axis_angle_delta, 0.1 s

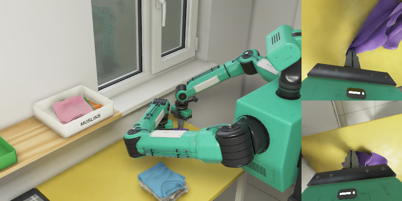R 687 -159 797, 0 1 -100, -100 -4 0, 2. L 632 31 813, -5 -1 -100, -61 -79 4, 2. Base. Camera -459 1077 1907, 65 -58 -49, -67 -75 0

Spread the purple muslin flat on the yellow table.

right position: -0.3 0.0 1.2; gripper: 0.0
left position: -0.2 0.0 0.8; rotation: 0.19 -0.66 0.73 1.4; gripper: 0.4
base: 0.0 0.0 0.0
